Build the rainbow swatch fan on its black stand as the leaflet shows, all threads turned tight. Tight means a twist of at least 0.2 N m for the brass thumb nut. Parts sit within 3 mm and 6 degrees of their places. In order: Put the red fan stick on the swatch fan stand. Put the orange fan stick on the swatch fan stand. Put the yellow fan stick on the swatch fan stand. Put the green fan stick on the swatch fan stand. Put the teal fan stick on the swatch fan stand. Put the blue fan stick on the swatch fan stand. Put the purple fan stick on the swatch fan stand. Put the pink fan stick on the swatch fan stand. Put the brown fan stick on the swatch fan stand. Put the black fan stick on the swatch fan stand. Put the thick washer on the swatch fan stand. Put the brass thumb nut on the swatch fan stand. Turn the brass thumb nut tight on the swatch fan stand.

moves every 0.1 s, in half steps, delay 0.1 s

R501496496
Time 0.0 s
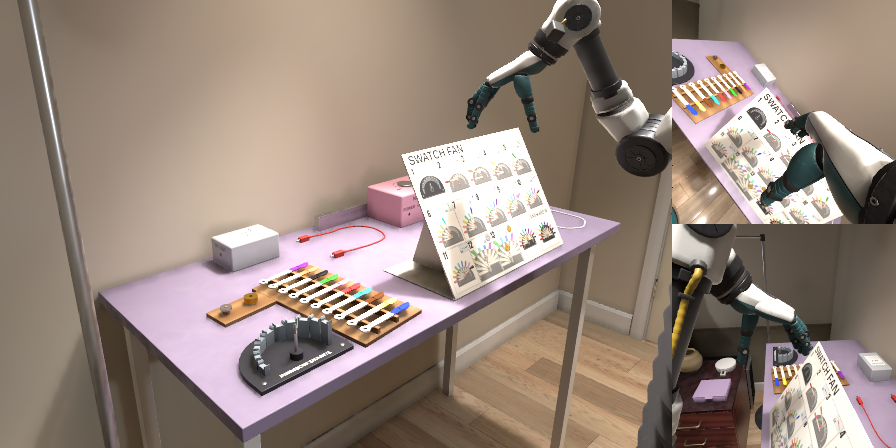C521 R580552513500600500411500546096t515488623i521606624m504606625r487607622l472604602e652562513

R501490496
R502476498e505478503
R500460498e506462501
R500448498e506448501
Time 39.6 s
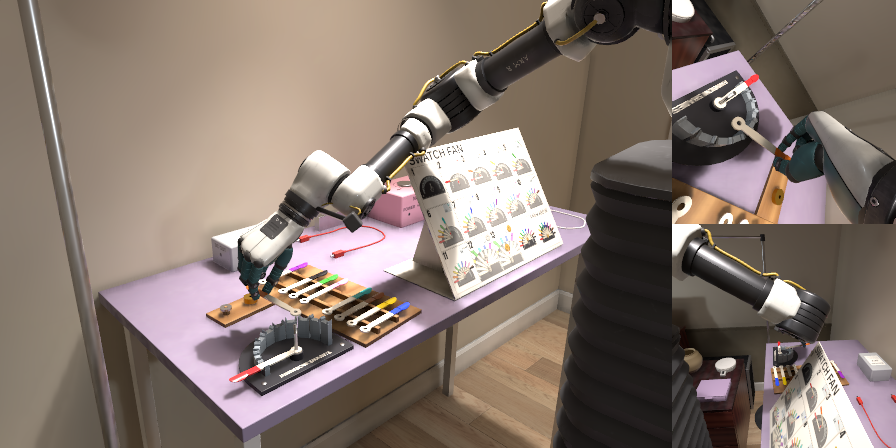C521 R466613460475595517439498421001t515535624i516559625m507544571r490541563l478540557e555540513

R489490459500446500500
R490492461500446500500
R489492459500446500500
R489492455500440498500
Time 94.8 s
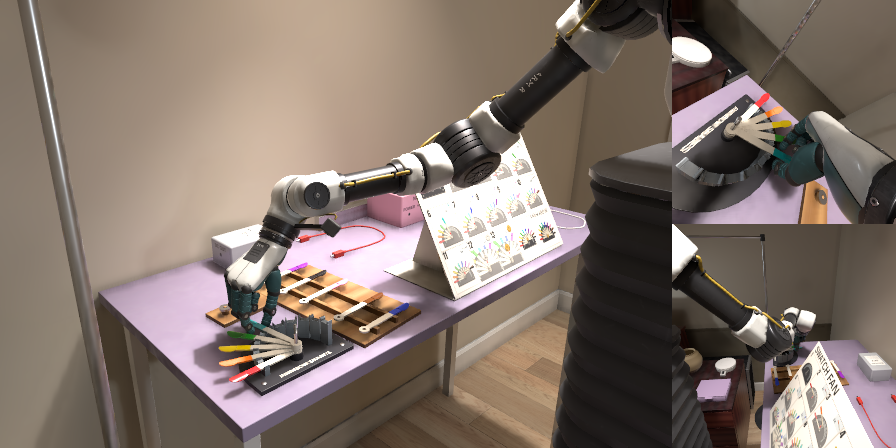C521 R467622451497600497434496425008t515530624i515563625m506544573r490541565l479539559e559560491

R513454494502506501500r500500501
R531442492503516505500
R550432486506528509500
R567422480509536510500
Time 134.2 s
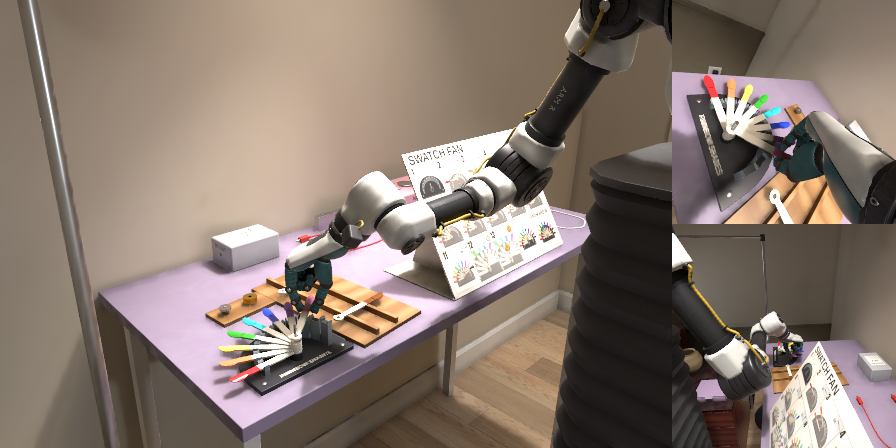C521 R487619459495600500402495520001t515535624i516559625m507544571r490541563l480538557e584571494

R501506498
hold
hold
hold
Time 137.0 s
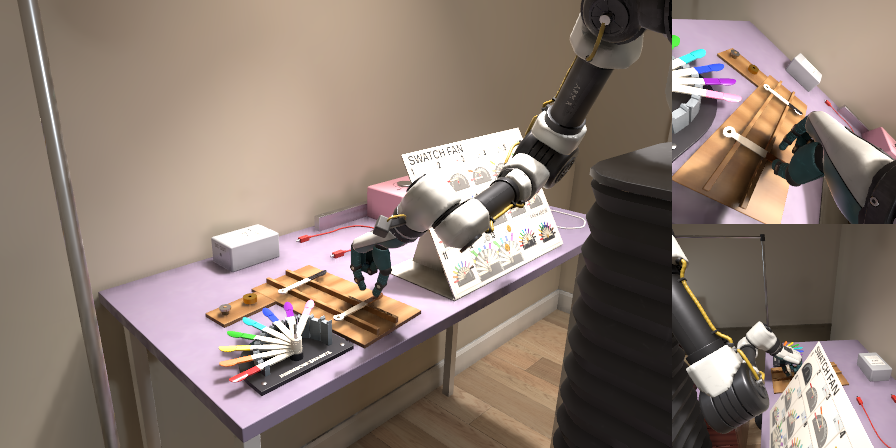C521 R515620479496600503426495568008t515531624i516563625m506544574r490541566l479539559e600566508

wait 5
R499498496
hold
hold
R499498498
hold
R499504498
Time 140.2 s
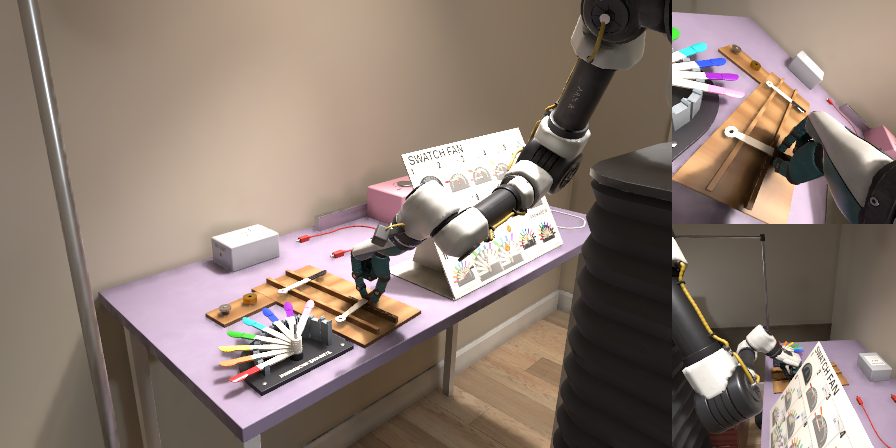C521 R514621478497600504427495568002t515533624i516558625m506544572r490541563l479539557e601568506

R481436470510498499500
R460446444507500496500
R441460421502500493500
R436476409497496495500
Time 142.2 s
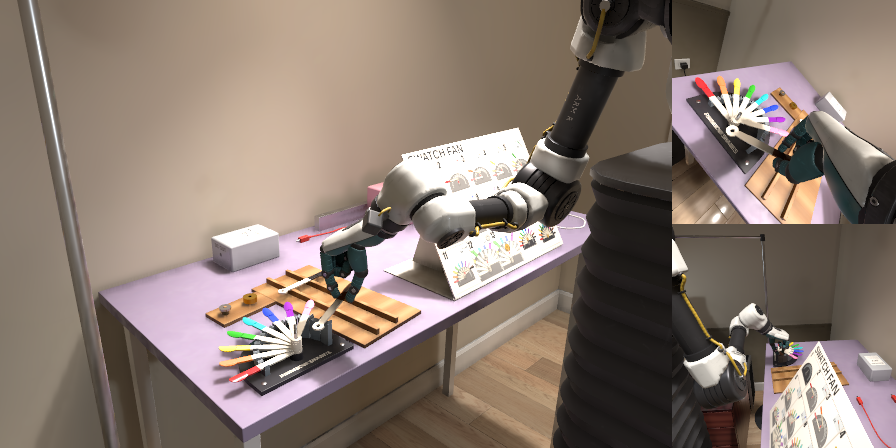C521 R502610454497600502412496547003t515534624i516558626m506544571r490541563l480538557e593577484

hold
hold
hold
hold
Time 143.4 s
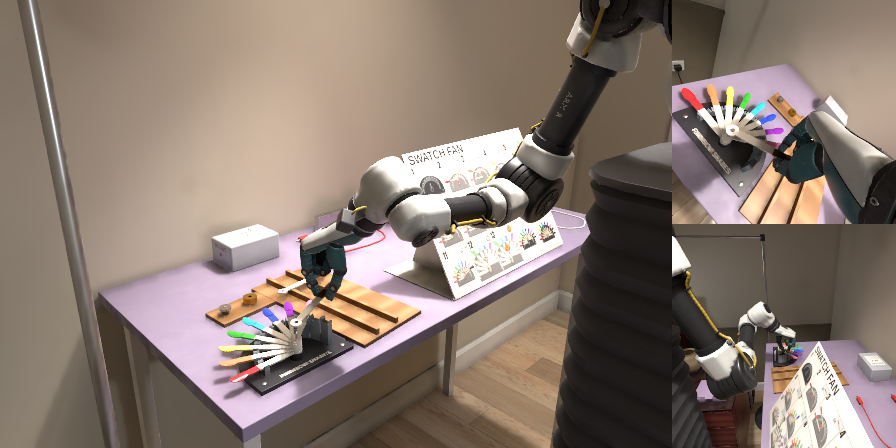C521 R494610456497600502413496549003t515533624i516558625m506544571r490541563l480538557e585575485

R498504501
R498502501
R499500498
R499500498
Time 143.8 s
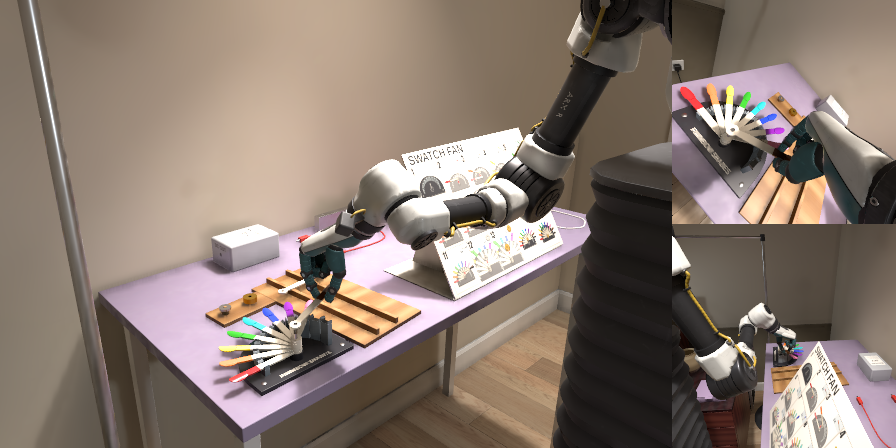C521 R493611456497600502413496549003t515533624i516558625m506544571r490541563l480538557e585575485

R502502499
hold
R502502499
R499502498
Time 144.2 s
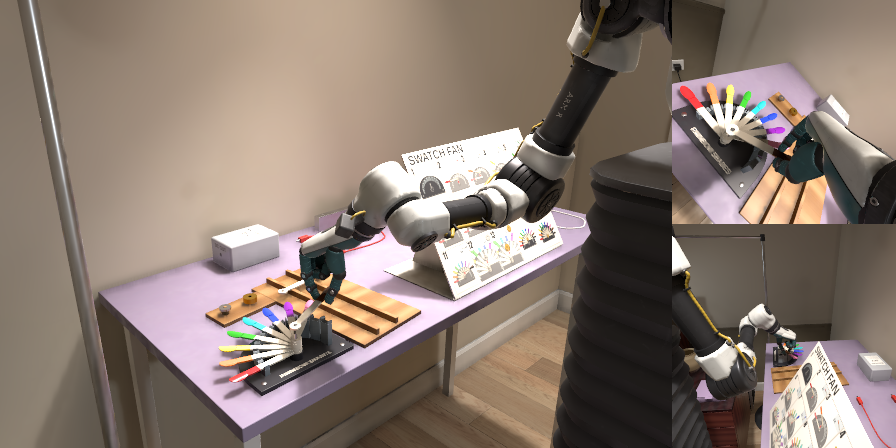C521 R493612456497600502413496549003t515533624i516558625m506544571r490541563l480538557e586575485

R501504496
R503504495
R503506497
R502506499
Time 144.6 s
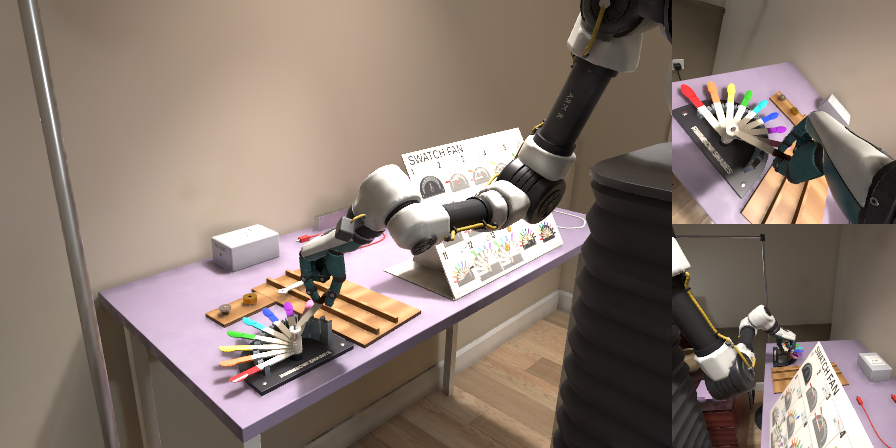C521 R493613456497600502413496549003t515533624i516558625m506544571r490541563l480538557e586575484

R500504500
hold
hold
hold
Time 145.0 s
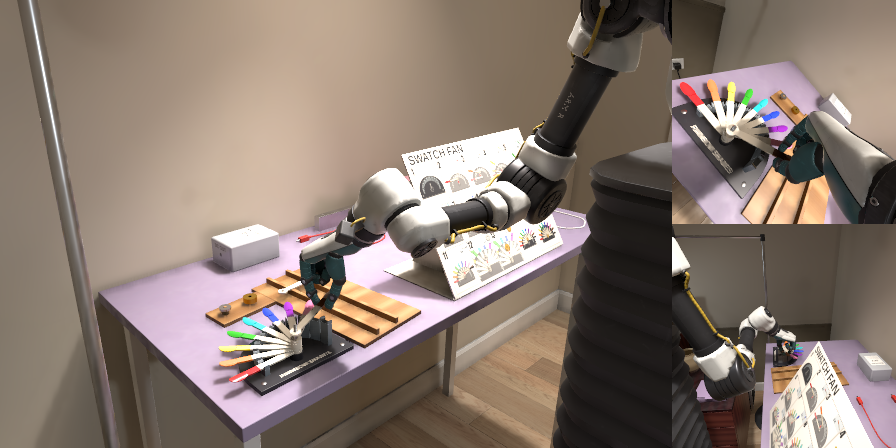C521 R493614456497600502413496549003t515533624i516558625m506544571r490541563l480538557e586576484

R501506498
R501516498
R502522499
R502520499
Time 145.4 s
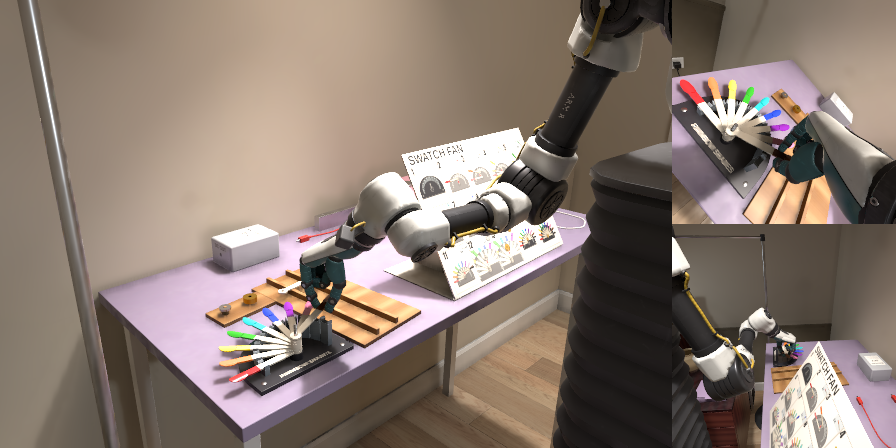C521 R493617456497600502413496549003t515533624i516558625m506544571r490541563l480538557e587576483

R502512499
hold
hold
hold
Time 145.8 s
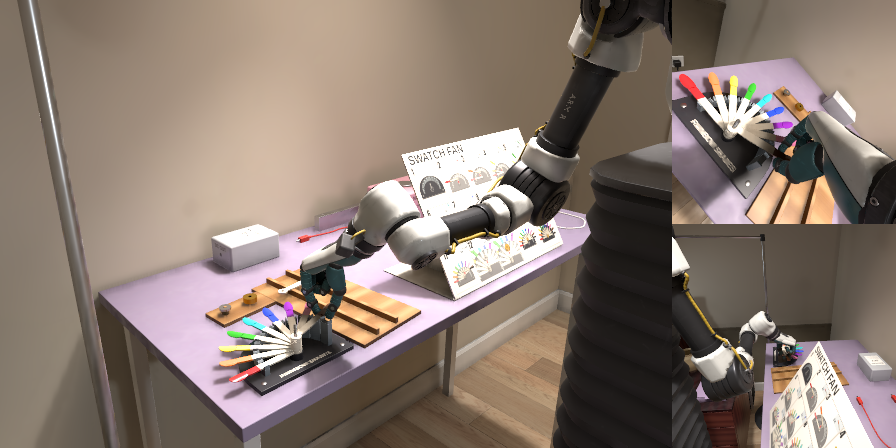C521 R494619456497600502413496549003t515533624i516558625m506544571r490541563l480538557e587576483

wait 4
Rt500501500i500499500
Rt499500500i500499500
Rt500498500i500502500
Rt500497500i500503500
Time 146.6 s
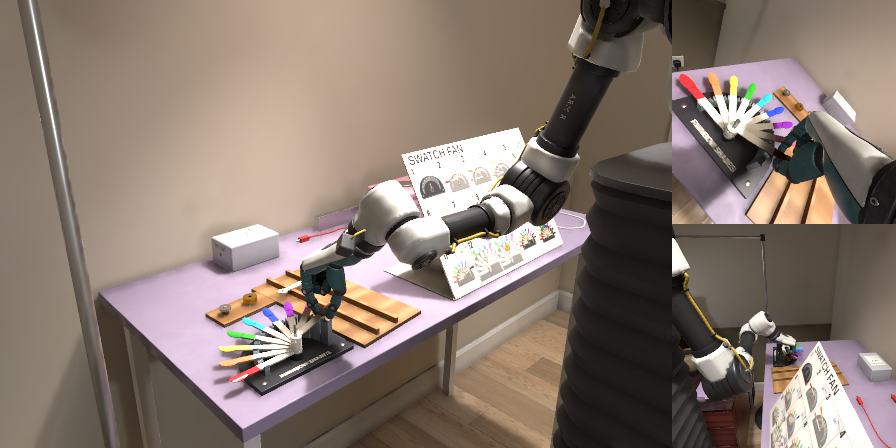C521 R494619456497600502413496549003t515533624i516558625m506544571r490541563l480538557e587576483

hold
Rt500499500m500500501r500500501l500500501
R502486499i499502500m500500502r500500502
R502468499
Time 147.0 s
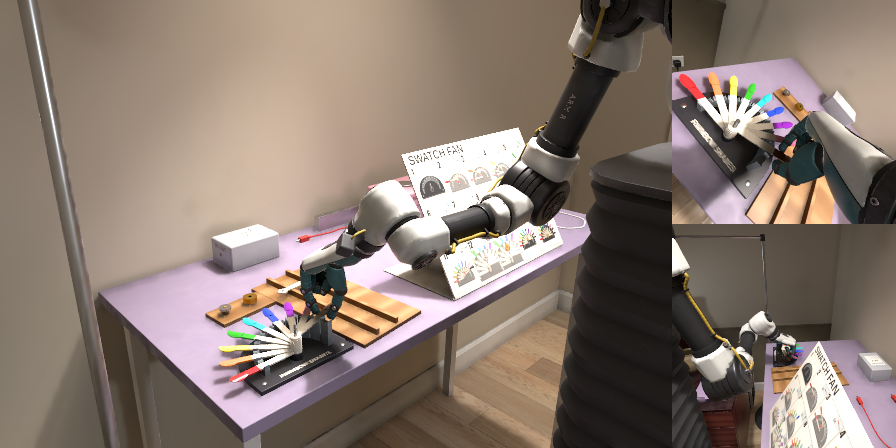C521 R494619456497600502413496549007t515531624i516561625m506544571r490540563l479538558e587576483

R496450507502506499500m500500502r500500502l500500501
R488438518506516498500i500501500
R484442542508528498500l500501501
R484452573509538495500m500500501
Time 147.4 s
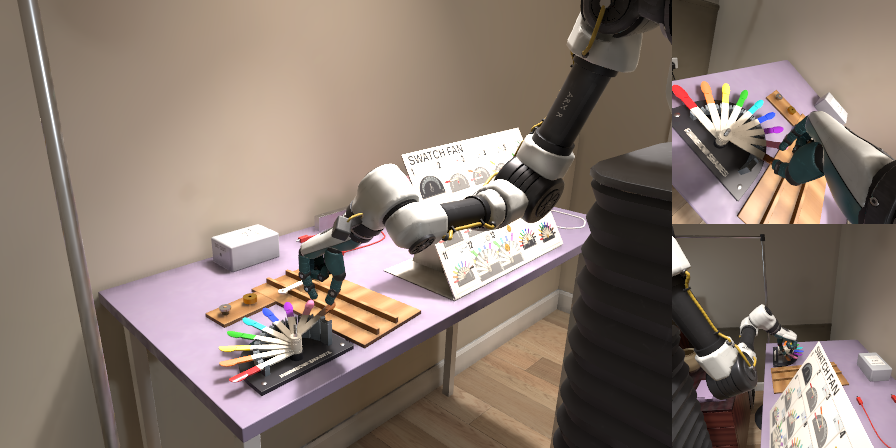C521 R492610459497600504416496555008t515531624i515562625m506544573r490540565l479538559e582574485

R491480604507538494500
R497510621505534495500
R501534628504524493500r500500501
R498542623506510492500
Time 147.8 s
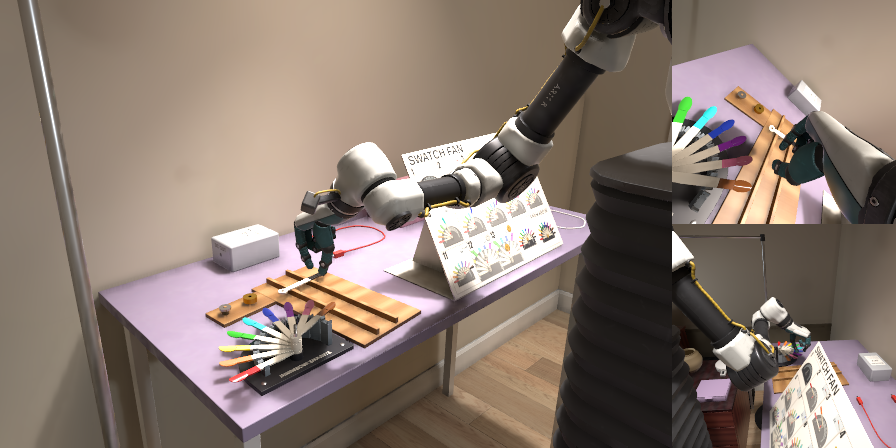C521 R491608480502600508432496573008t515531624i515563625m506544574r490540566l479539559e576564502

R490538608508498492500
R482534588510488491500
R482528563509484494500
R489526534507488496500
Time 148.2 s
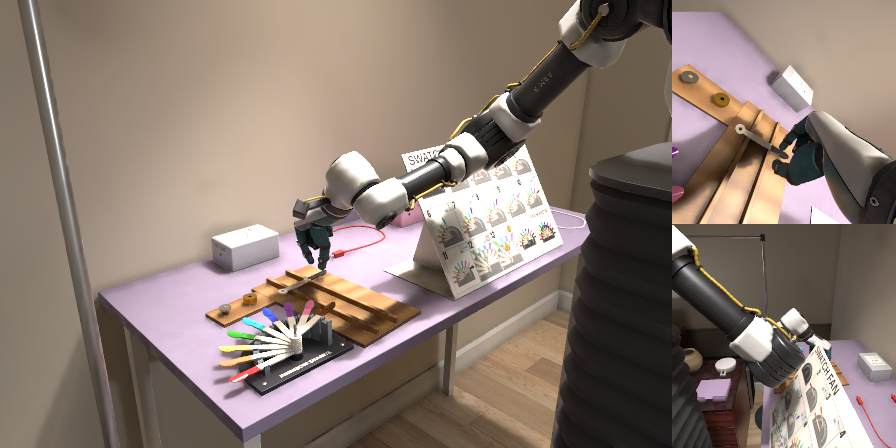C521 R488616501508599513430496571008t515531624i515563625m506544574r490540566l479539559e575556512

R495518514
R501508502502498499500
hold
hold
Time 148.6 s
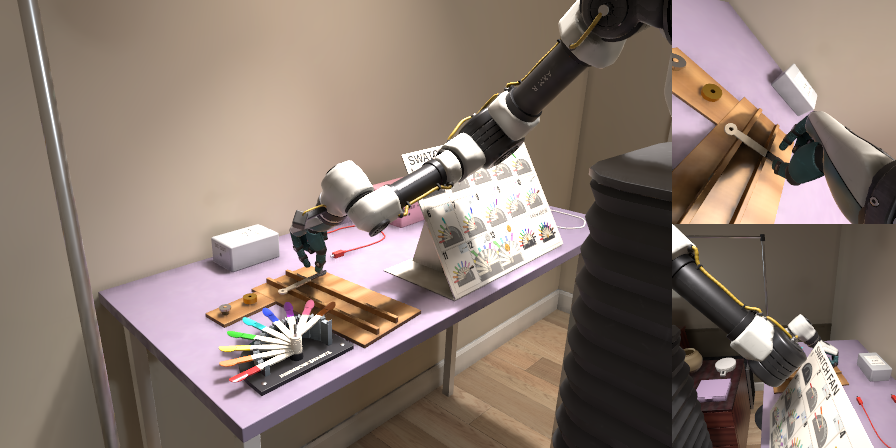C521 R487620504509598516427496568008t515531624i515563625m506544574r490540566l479539559e575557511

hold
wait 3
R500508500500498500500
R498520501500496500500
R498524501
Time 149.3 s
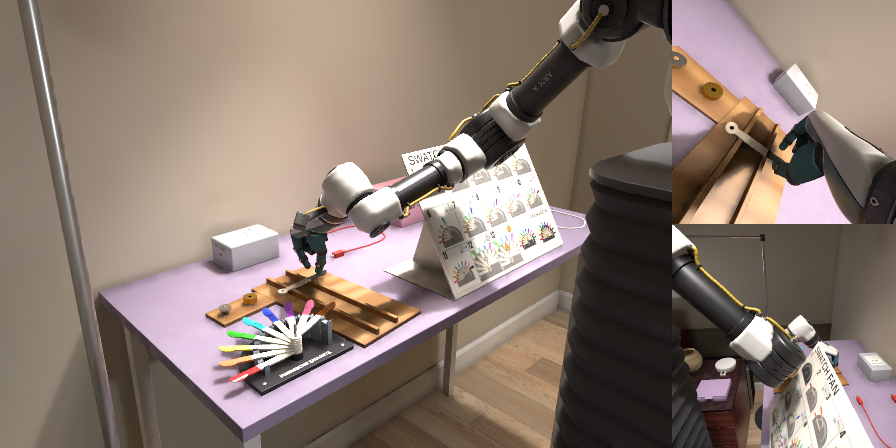C521 R487622504509598516426496567008t515531624i515563625m506544574r490540566l479539559e575558510

R500518500
R502512499
R501506498
R499500498
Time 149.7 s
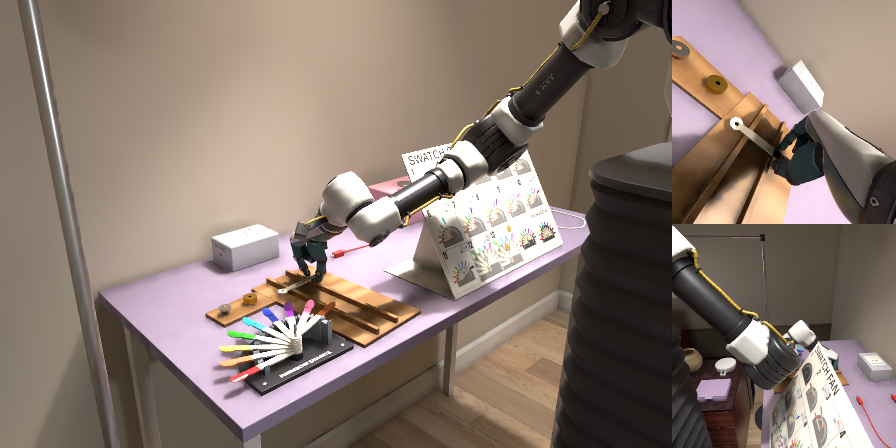C521 R487625505509598516426496567008t515531624i515563625m506544574r490540566l479539559e576560508

hold
hold
Rt500505500i500496500
hold
Rt500505500
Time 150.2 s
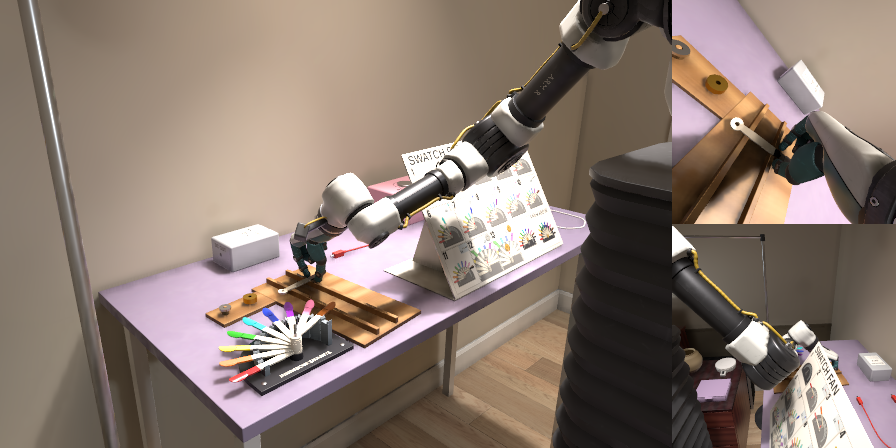C521 R487625505509598516426496567003t515534624i516560625m506544574r490540566l479539559e576560508

Rt500505500i501496500
Rt500503499i500497499r500500499
Rt500502499m500500498r500500498l500500499
R501494498m500500497r500500497l500500498
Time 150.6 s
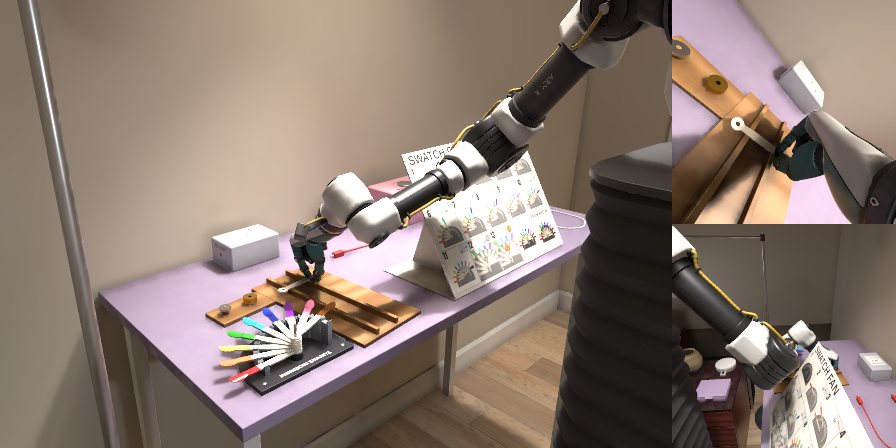C521 R487625505509598516426496567002t515535625i516559625m506544574r490540566l479539559e576560508

R501478496
R503458489502500499500m500499498l500500498
R509450462506498498500
R516454429508496498500
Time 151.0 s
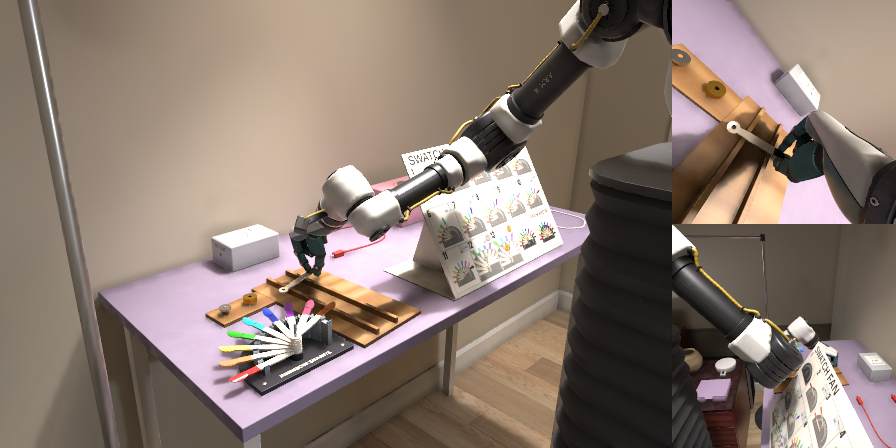C521 R487619502509598517425495566002t515535624i516559625m506544571r491540563l479539557e576558510

R522460399505496497500
R528462381501500498500
R532466371498506499500
R534472371494508500500
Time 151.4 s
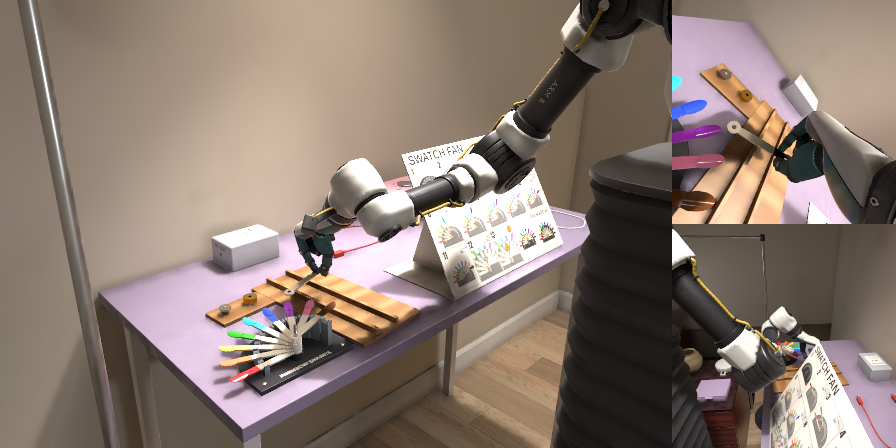C521 R493612481510598519425495566002t515535624i516559625m506543571r491540563l479539557e578569494

R538480374492510500500
R543486376494510502500
R546492386499512502500
R546496403501510502500
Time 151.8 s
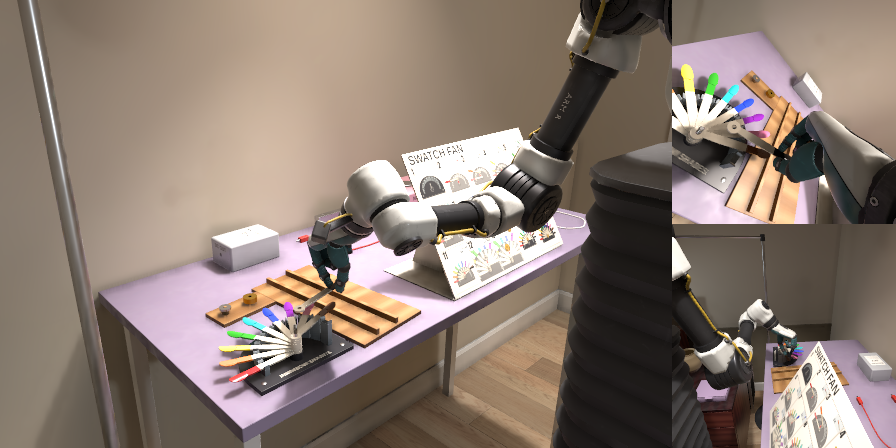C521 R500609459510598514429497571002t515535624i516559625m506543571r491540563l479539557e581576476

R538500432501508502500
R525500456
R513500478500502500500
hold
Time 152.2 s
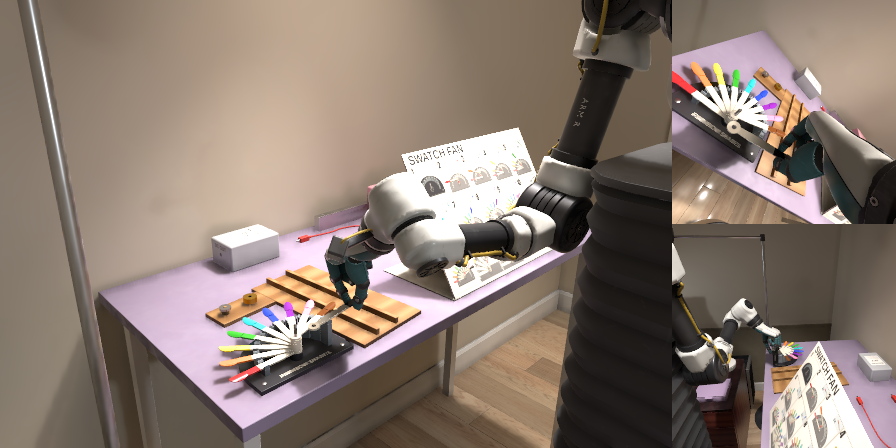C521 R506610446509598515433495574002t515535624i516559625m506543571r491540563l479539557e588579458

hold
Rt501503499i500499500m500500499r499501499l501500500
hold
hold
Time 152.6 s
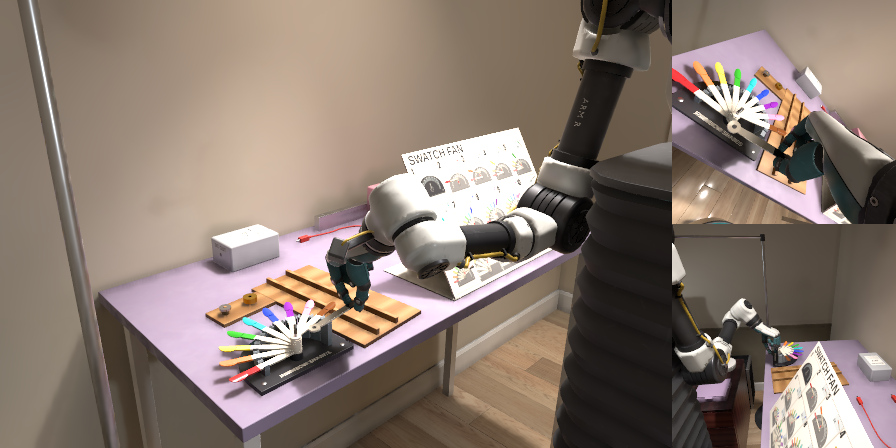C521 R506610446510598515433496574001t515535624i516560625m506544570r490541563l479539557e588579458

hold
Rt500501500i500497499
hold
hold
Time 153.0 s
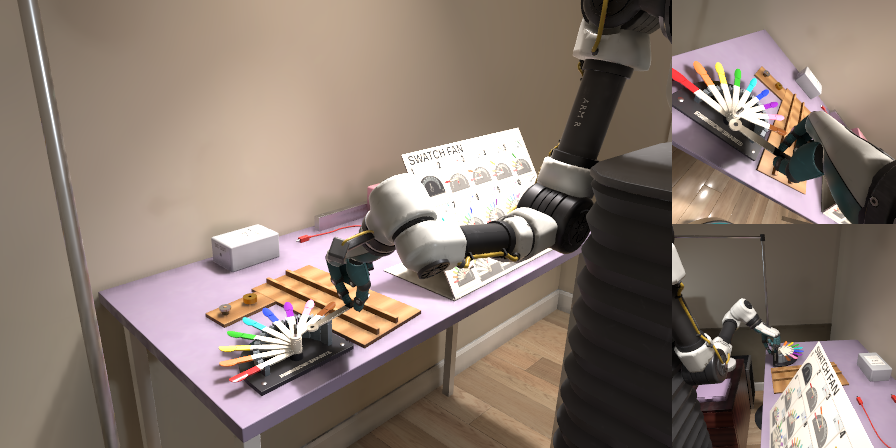C521 R506610446510598514433496574002t515535624i516559625m506544570r490541563l479539557e588579458

hold
hold
R488496509
R474494519499500502500
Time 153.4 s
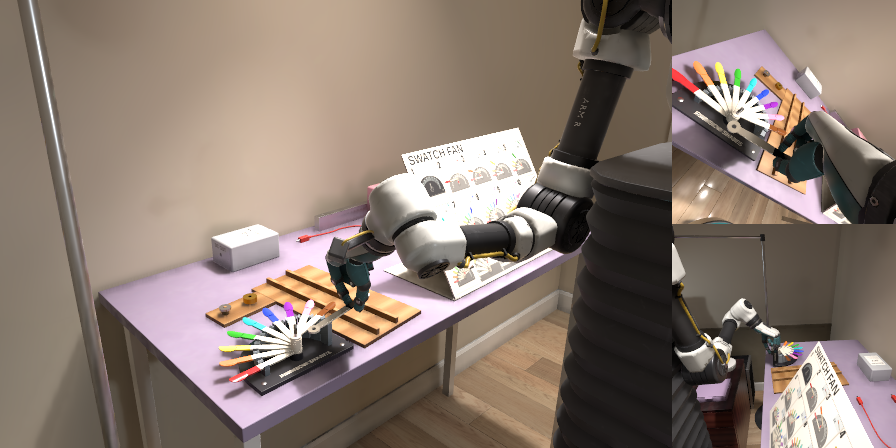C521 R505610447510598514433496574002t515534624i516559625m506544570r490541563l479539557e587579458

R467494523
R472498520
R482500511
R493502506
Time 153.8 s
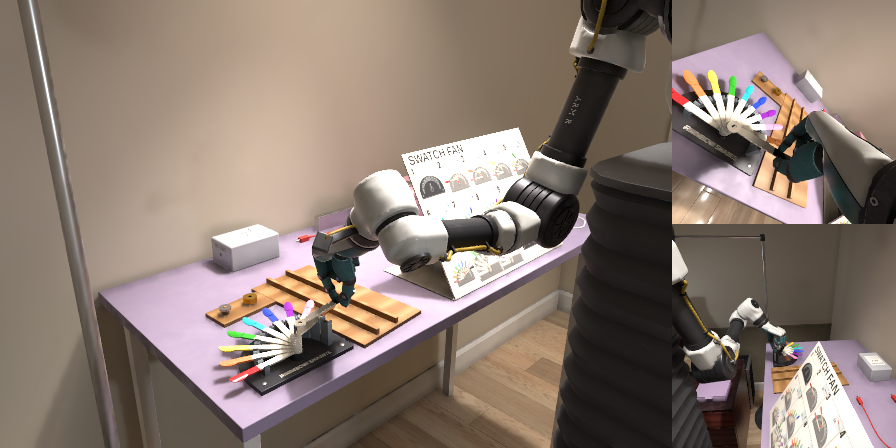C521 R500610451509599514433496574002t515534624i516559625m506544570r490541563l479539557e583578462

R501504502
R502504501
R501502502
R501502502
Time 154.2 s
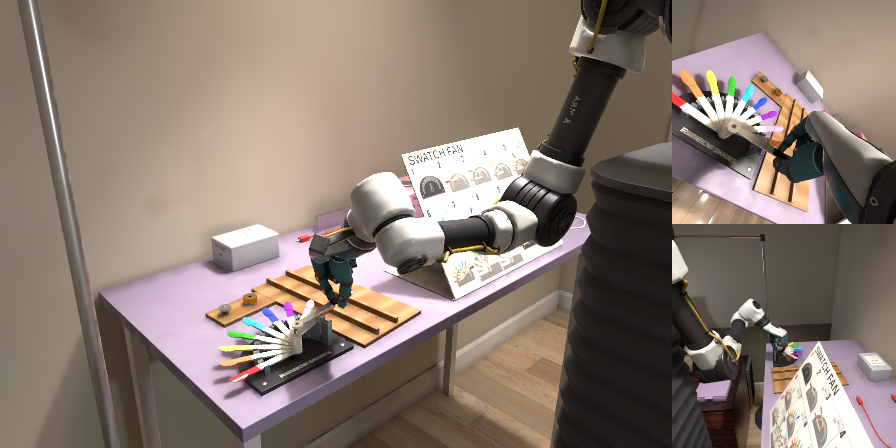C521 R499611451509599514433496574002t515534624i516559625m506544570r490541563l479539557e582578463

R500502500
hold
R502500499
hold
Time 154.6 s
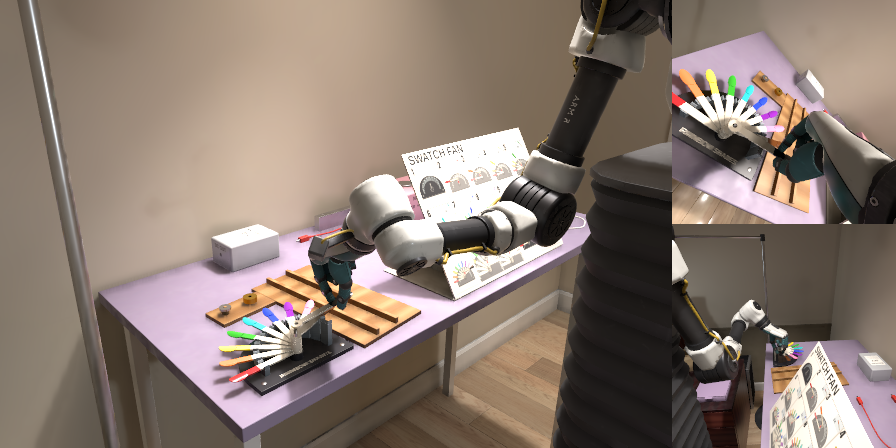C521 R499612452509599514433496574002t515534624i516559625m506544570r490541563l479539557e582578463

R502502499
R499502498
R499502496
R501502496
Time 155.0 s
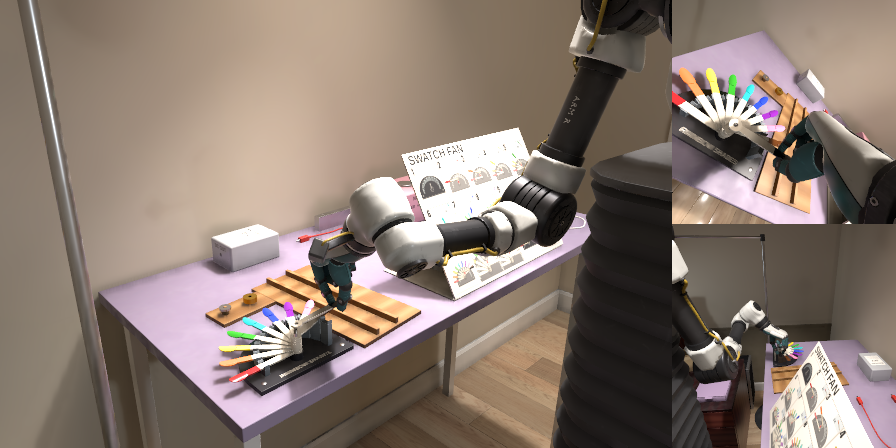C521 R499613452509599514433496574002t515534624i516559625m506544570r490541563l479539557e582578463

R503506497
R504508501
hold
hold
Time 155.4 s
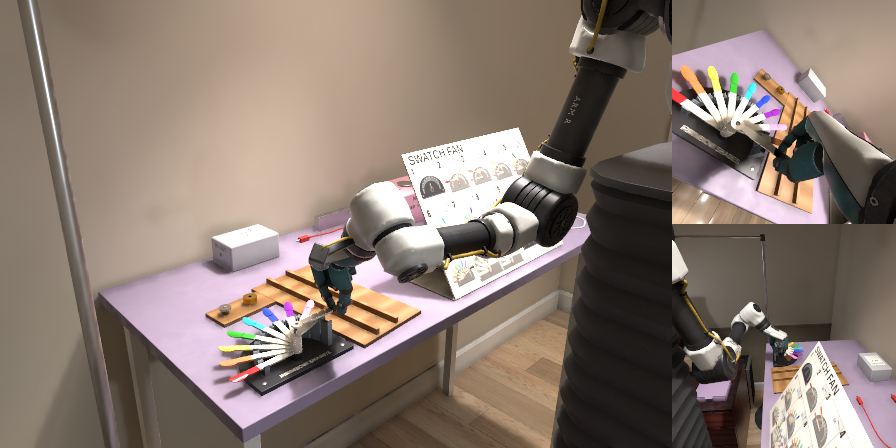C521 R499614452509599514433496574002t515534624i516559625m506544570r490541563l479539557e583578463

hold
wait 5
R501488496503504497500
R502480491508506492500
R501478489510508491500
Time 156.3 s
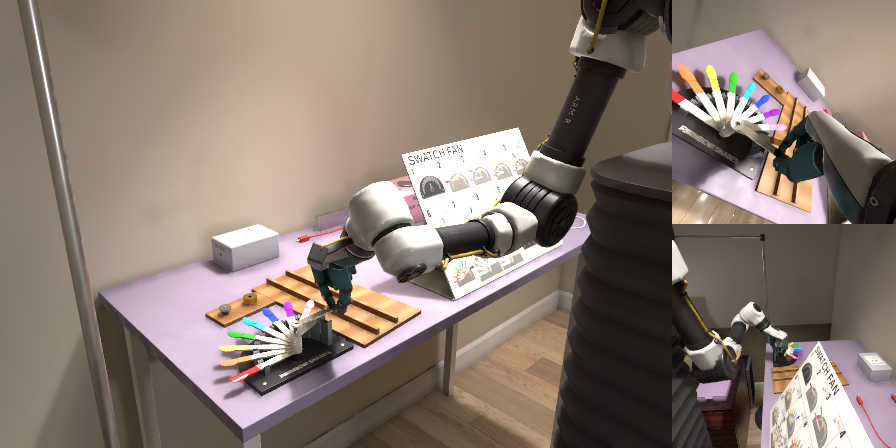C521 R499613451511598516435495575002t515534624i516559625m506544570r490541563l479539557e581578461

R502484493508506492500
R499492498505504495500
R499500502
R501504504
